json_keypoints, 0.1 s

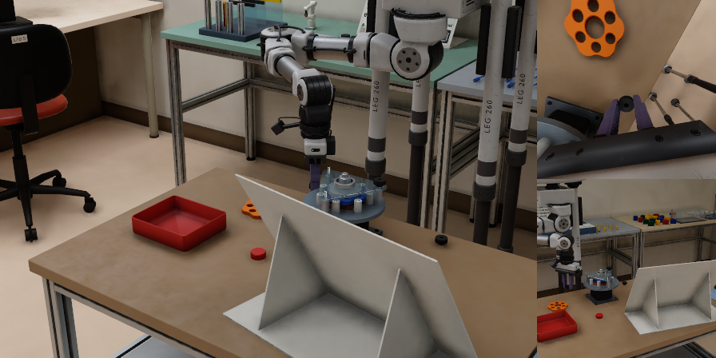R 553 -93 836, -1 1 -100, -84 -54 0, 24. Base. Camera 2000 778 1591, -75 -52 -40, -56 83 -1
{"arm": {"points": [553.9, -93.5, 956.1, 571.4, -80.9, 836.0, 534.5, -104.7, 836.2]}, "base": [0.0, 0.0, 0.000]}

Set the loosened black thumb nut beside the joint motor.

{"arm": {"points": [552.5, -93.6, 921.1, 562.4, -89.8, 801.1, 543.3, -95.9, 801.1]}, "base": [-0.1, -0.1, 0.000]}
